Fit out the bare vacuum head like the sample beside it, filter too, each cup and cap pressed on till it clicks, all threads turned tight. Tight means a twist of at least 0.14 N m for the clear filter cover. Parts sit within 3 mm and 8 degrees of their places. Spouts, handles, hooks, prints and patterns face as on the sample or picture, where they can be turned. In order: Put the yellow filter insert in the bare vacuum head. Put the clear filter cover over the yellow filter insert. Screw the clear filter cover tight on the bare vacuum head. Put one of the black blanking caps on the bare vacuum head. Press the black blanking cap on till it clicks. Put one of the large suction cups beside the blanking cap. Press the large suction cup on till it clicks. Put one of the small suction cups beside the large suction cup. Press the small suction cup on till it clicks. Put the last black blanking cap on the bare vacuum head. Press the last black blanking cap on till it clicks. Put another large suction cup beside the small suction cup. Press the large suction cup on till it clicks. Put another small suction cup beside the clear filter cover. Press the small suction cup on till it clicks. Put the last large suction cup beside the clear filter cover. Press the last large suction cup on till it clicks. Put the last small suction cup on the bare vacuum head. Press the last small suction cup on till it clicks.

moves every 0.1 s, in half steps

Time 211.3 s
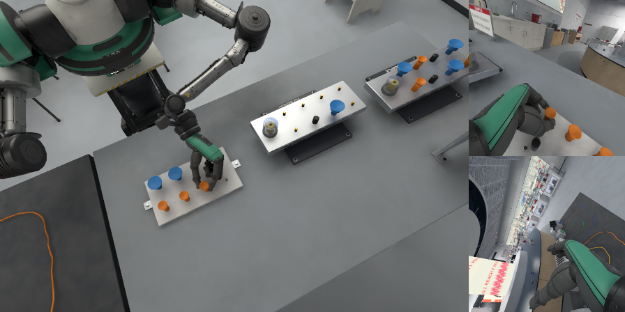C564 R338544271524490404409532474096t515488623i521606624m504606625r487607622l472604602e361625313 L471659304484567427402500521007t515470625i516440626m507457574r490460566l479461559e505626412

Lt501494498i501507497m500500499r500500499l500500499
Lt501488496i502512495m500500497r500500497l500500497
L498496499t501486496i502515495
L498488499m500500497r500500497
L499480502m500500497r499500497l501500498
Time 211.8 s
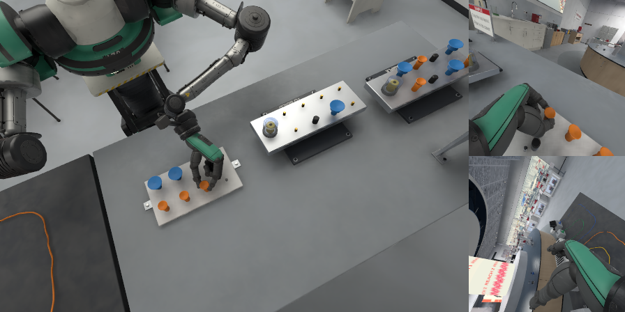C564 R338544271524490404409532474096t515488623i521606624m504606625r487607622l472604602e361625313 L471659304484567427402500521004t514468624i516441626m507456571r491460563l479460557e505626412

L499474502m500500497l501499498
L499474502t502487496m500500497r500500497l501499498
L500478500m500500497r500499497l500500498e503484497
L500486500
Lm500500497r500499497l500500498
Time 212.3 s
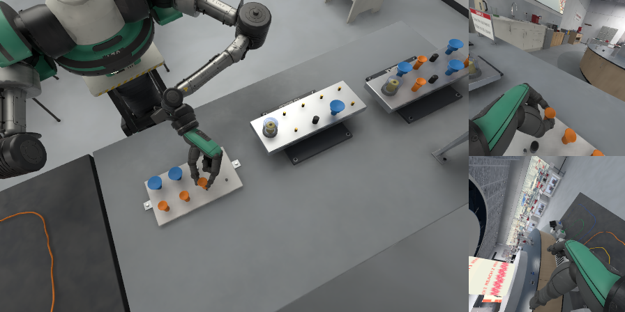C564 R338544271524490404409532474096t515488623i521606624m504606625r487607622l472604602e361625313 L471654304484566427402500521004t515468624i516441626m507456567r490459559l479460554e506623411

hold
Lm500500497r500499498l500499498
hold
L503494503
L507486504m500499499r499499499l500499499
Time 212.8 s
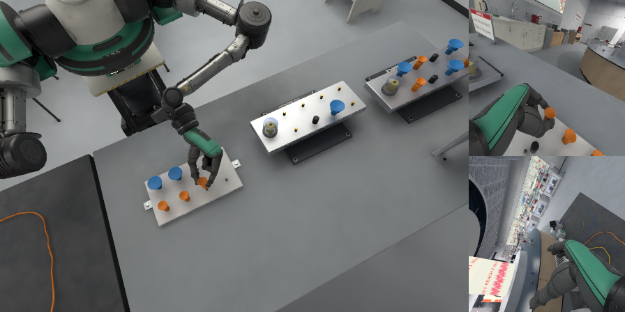C564 R338544271524490404409532474096t515488623i521606624m504606625r487607622l472604602e361625313 L471653305484567427402500521004t515468624i516441626m507456564r490458556l478459551e506623412

L518468511500498500500
L529448516500494500500
L545430526500492500500
L559422534500490500500e522462541
L576426542500490500500e525460556
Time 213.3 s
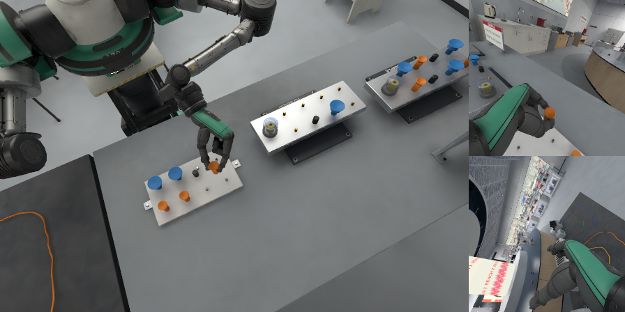C564 R338544271524490404409532474096t515488623i521606624m504606625r487607622l472604602e361625313 L482638310489567426401500515005t515468624i516441626m507455563r490457556l478458551e509617418

L587438547500490500500e524466568
L596456554500490500500e519478579
L599476557500488500500e515484586
L603488558500490500500e508488589
L603496556500490500500e504490588
